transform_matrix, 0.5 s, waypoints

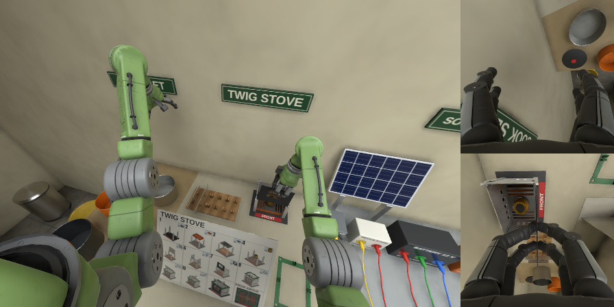R 565 -106 214, 1 20 -98, -100 6 0, 0, tips 19 -6 145, 18 6 146, -18 5 146, -18 -6 145. L 661 411 465, 44 16 -88, -81 48 -32, 126, tips 18 74 147, 18 -74 147, -18 -74 147, -18 74 147. Base. Camera 117 17 809, 73 13 -67, 18 -98 0
right matrix: -0.056 -0.998 0.013 0.565 -0.978 0.057 0.201 -0.106 -0.202 -0.001 -0.979 0.214; gripper: 0.000; thumb: 0.019 -0.006 0.145; index: 0.018 0.006 0.146; middle: -0.018 0.005 0.146; ring: -0.018 -0.006 0.145
left matrix: -0.375 -0.814 0.445 0.661 -0.860 0.484 0.161 0.411 -0.347 -0.322 -0.881 0.465; gripper: 0.126; thumb: 0.018 0.074 0.147; index: 0.018 -0.074 0.147; middle: -0.018 -0.074 0.147; ring: -0.018 0.074 0.147
base: 0.000 0.000 0.000

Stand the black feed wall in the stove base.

right matrix: -0.056 -0.998 0.010 0.565 -0.986 0.057 0.155 -0.102 -0.156 -0.002 -0.988 0.204; thumb: 0.018 0.019 0.128; index: 0.019 -0.028 0.122; middle: -0.017 -0.029 0.122; ring: -0.017 0.028 0.121
left matrix: -0.375 -0.813 0.445 0.661 -0.860 0.484 0.161 0.411 -0.347 -0.322 -0.881 0.465
